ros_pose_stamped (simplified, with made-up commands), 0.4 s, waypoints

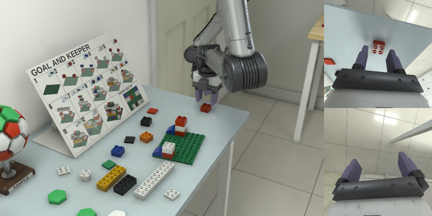R -101 -195 684, -37 36 -85, 37 90 22, 94. L 2 92 798, 0 0 -100, -77 64 0, 48. Base. Camera 393 1302 1492, -16 -85 -50, -98 19 -1
right_pose: {position: {x: -0.1006, y: -0.1947, z: 0.6841}, orientation: {x: -0.161, y: -0.949, z: -0.152, w: 0.223}}
right_gripper: {position: 0.0940}
left_pose: {position: {x: 0.0022, y: 0.0923, z: 0.7983}, orientation: {x: -0.427, y: 0.904, z: -0.001, w: 0.001}}
left_gripper: {position: 0.0476}
base: {forward: 0.0000, left: 0.0000, turn_left: 0.000}

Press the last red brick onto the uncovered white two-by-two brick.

right_pose: {position: {x: -0.1004, y: -0.1944, z: 0.6844}, orientation: {x: -0.161, y: -0.949, z: -0.152, w: 0.223}}
left_pose: {position: {x: 0.0022, y: 0.0937, z: 0.7699}, orientation: {x: -0.427, y: 0.904, z: -0.001, w: 0.001}}
base: {forward: -0.0001, left: 0.0000, turn_left: 0.000}
